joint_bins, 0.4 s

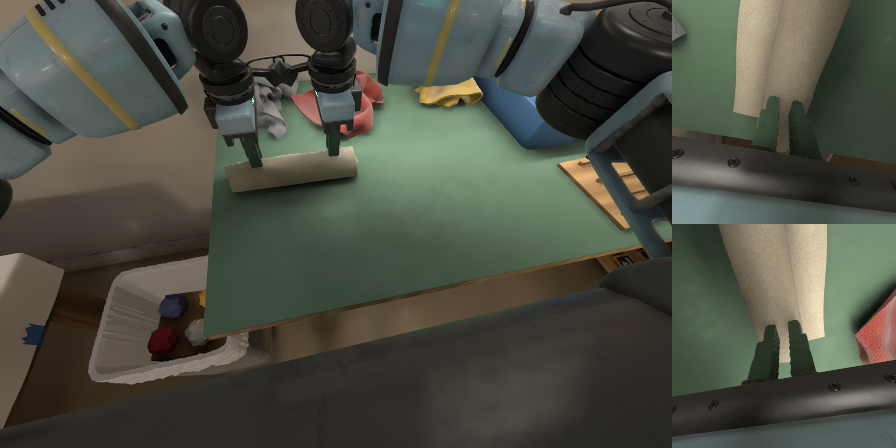R joints 127 20 -91 78 93 -91 -30, 588 -88 65, 0 0 -100, 100 -2 0, 12. L joints 123 14 -83 74 88 -96 -31, 590 58 64, 0 0 -100, -100 1 0, 12. Torso joints 308. Base. Head -12 58. Camera 211 -14 394, 52 -11 -85, -21 -98 0

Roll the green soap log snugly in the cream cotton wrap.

127 118 129 103 127 127 113 28 129 118 129 102 126 128 112 28 128 128 128 128 128 128
